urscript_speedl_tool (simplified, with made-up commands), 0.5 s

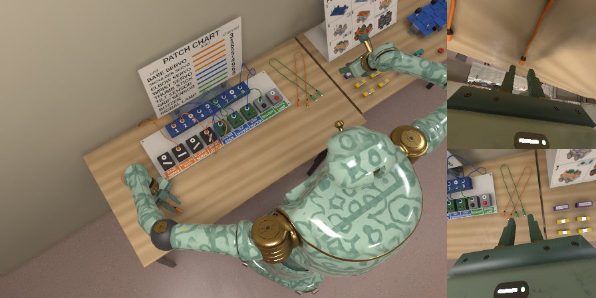R 477 1162 771, -30 87 39, 79 1 61, 26. L -170 1372 287, 60 73 -34, 50 0 87, 26. Base. Camera 1412, 1 93 36, 100 -1 0

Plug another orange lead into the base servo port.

right: speedl(in_tool([0.000, 0.000, 0.000, 0.00, 0.00, 0.00]), a=5)
right: rq_move(195)
left: speedl(in_tool([0.029, -0.003, 0.040, 0.01, 0.01, -0.01]), a=5)
left: rq_move(196)
set_base([0.000, 0.000, 0.000])
